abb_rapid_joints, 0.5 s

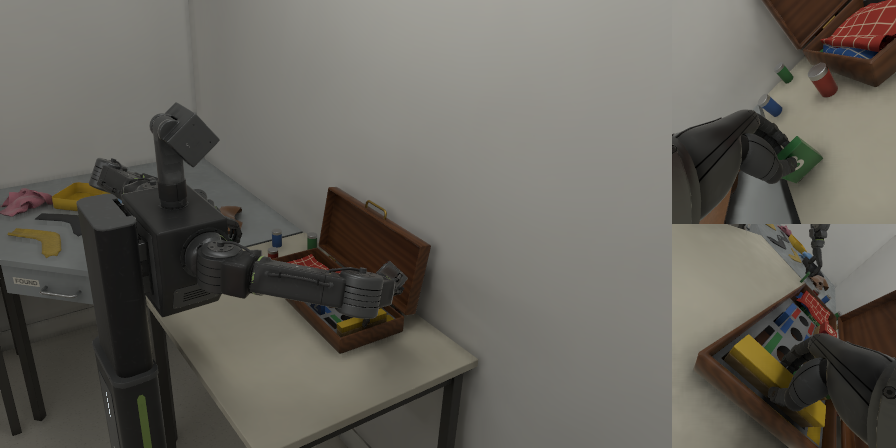R joints 85 49 -108 91 123 -48 -68, 494 -163 60, 0 0 -100, -2 100 0, 23, tips 13 23 104, 17 59 105, 3 59 105, -11 58 102, -24 57 92. L joints 91 103 -120 114 60 -26 25, 393 464 55, 5 0 -100, -100 4 -5, 9, tips 13 -30 103, 17 -53 105, 3 -52 104, -11 -51 102, -23 -51 92. Torso joints 713. Base. Camera -394 -1358 1048, 50 75 -42, 84 -55 2
T_ROB_R: MoveAbsJ [85.4,49.0,-108.1,91.1,122.9,-48.1,-67.8], vmax, fine, tool0;
T_ROB_R: g_MoveTo 23.3;
T_ROB_R: Set_thumb [13.3,23.3,104.0];
T_ROB_R: Set_index [17.3,59.2,105.2];
T_ROB_R: Set_middle [3.3,59.1,104.8];
T_ROB_R: Set_ring [-10.6,58.3,102.1];
T_ROB_R: Set_little [-23.7,57.2,92.1];
T_ROB_L: MoveAbsJ [91.4,102.9,-119.6,113.9,59.9,-26.0,25.1], vmax, fine, tool0;
T_ROB_L: g_MoveTo 9.4;
T_ROB_L: Set_thumb [13.4,-30.3,102.9];
T_ROB_L: Set_index [17.4,-52.6,104.9];
T_ROB_L: Set_middle [3.0,-52.1,104.4];
T_ROB_L: Set_ring [-10.6,-51.0,102.5];
T_ROB_L: Set_little [-23.3,-50.8,91.9];
Set_torso [713.2];
Set_base [0.0,0.0,0.0];

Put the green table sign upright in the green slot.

T_ROB_R: MoveAbsJ [85.3,49.0,-108.1,91.2,122.8,-48.0,-67.7], vmax, fine, tool0;
T_ROB_R: g_MoveTo 27.0;
T_ROB_R: Set_thumb [13.3,21.8,104.1];
T_ROB_R: Set_index [17.3,61.0,105.2];
T_ROB_R: Set_middle [3.3,60.8,104.8];
T_ROB_R: Set_ring [-10.6,60.0,102.2];
T_ROB_R: Set_little [-23.7,58.8,92.2];
T_ROB_L: MoveAbsJ [91.4,103.3,-118.8,114.4,60.5,-26.8,24.4], vmax, fine, tool0;
T_ROB_L: g_MoveTo 0.0;
T_ROB_L: Set_thumb [13.4,-44.2,98.1];
T_ROB_L: Set_index [17.1,-44.1,102.6];
T_ROB_L: Set_middle [4.0,-47.8,103.6];
T_ROB_L: Set_ring [-10.4,-49.0,101.7];
T_ROB_L: Set_little [-23.3,-49.4,91.9];
Set_base [0.0,-0.1,0.0];
